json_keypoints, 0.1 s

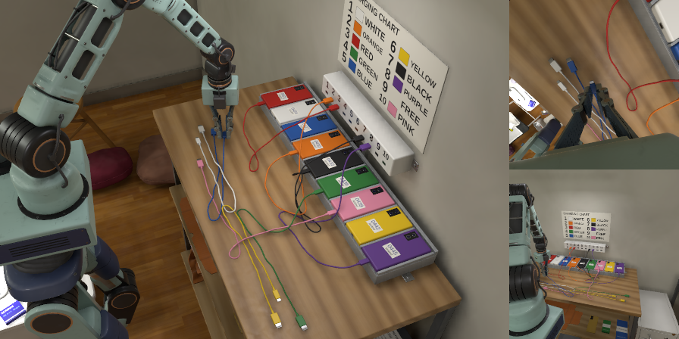R 471 278 61, 2 3 -100, 95 -30 1, 11. Base. Camera 240 -873 1087, 19 68 -71, 96 -28 -1
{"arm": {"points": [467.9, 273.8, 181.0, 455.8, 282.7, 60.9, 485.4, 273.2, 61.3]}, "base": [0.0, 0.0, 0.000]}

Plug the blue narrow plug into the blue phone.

{"arm": {"points": [499.5, 269.3, 223.0, 494.4, 279.6, 103.1, 511.1, 268.2, 103.1]}}
